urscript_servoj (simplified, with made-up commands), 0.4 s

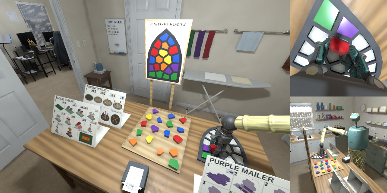R joints 128 64 21 113 -87 -53 -47, 608 -475 911, 0 0 -100, 100 -9 0, 55. Torso joints 759. Base. Head 0 33. Camera 139 -2 1627, 83 0 -55, 0 -100 0
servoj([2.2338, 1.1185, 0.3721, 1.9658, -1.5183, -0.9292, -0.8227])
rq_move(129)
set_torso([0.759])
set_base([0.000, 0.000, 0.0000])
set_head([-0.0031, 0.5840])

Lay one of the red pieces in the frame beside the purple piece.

servoj([2.2150, 1.1153, 0.3755, 1.9600, -1.5250, -0.9162, -0.8195])
rq_move(156)
set_base([0.000, 0.000, 0.0001])
set_head([-0.0007, 0.5845])
